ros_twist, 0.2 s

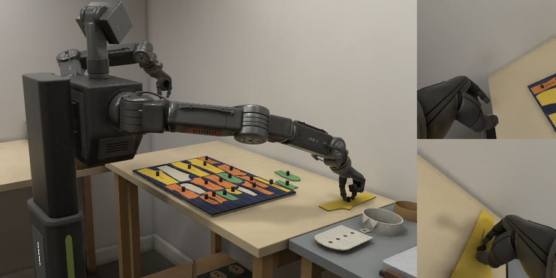R 691 -434 871, 0 0 -100, 99 -17 0, 8, tips 13 25 104, 13 54 105, 5 36 62, -8 34 56, -18 33 50. L 458 319 1121, 0 0 -100, -96 -30 0, 16, tips 12 -20 104, 12 -59 106, 6 -37 63, -8 -34 55, -18 -33 50. Base. Camera -525 -1407 1432, 55 80 -24, 82 -57 0

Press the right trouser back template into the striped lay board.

right_twist: {linear: {x: -0.002, y: 0.000, z: -0.004}, angular: {x: 0.00, y: 0.00, z: 0.00}}
right_gripper: {position: 0.002}
right_thumb: {thumb_x: 0.000, thumb_y: 0.011, thumb_z: 0.000}
right_index: {index_x: 0.003, index_y: -0.013, index_z: 0.000}
right_middle: {middle_x: 0.000, middle_y: 0.000, middle_z: 0.000}
right_ring: {ring_x: 0.000, ring_y: 0.000, ring_z: 0.000}
right_little: {little_x: 0.000, little_y: 0.000, little_z: 0.000}
left_twist: {linear: {x: 0.000, y: 0.000, z: 0.000}, angular: {x: 0.00, y: 0.00, z: 0.00}}
left_gripper: {position: 0.016}
left_thumb: {thumb_x: 0.000, thumb_y: 0.000, thumb_z: 0.000}
left_index: {index_x: 0.000, index_y: 0.000, index_z: 0.000}
left_middle: {middle_x: 0.000, middle_y: 0.000, middle_z: 0.000}
left_ring: {ring_x: 0.000, ring_y: 0.000, ring_z: 0.000}
left_little: {little_x: 0.000, little_y: 0.000, little_z: 0.000}
cmd_vel: {linear: {x: 0.000, y: 0.000}, angular: {z: 0.00}}
